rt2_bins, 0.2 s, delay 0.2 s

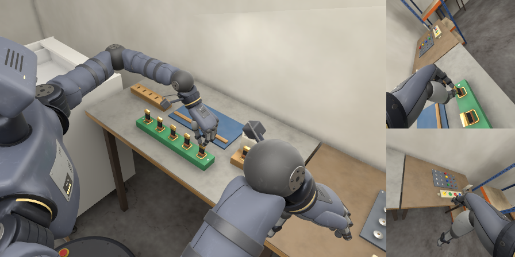R 577 -321 334, 0 0 -100, 100 0 0, 96, tips 15 -12 123, 21 106 124, 4 106 125, -13 107 122, -28 104 102. L 530 154 98, 1 -1 -100, -60 80 -1, 0, tips 15 -37 124, 17 -55 124, 6 -44 74, -10 -40 66, -21 -39 59. Base. Camera 313 -547 802, 19 73 -66, 97 -22 3

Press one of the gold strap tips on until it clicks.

0 128 128 128 128 128 128 0 128 128 128 128 128 128 128 128 128 128 128 128 128 128 128 128 128 130 128 128 128 255 128 128 128 128 128 128 128 128 126 128 128 126 128 127 127 128 128 128
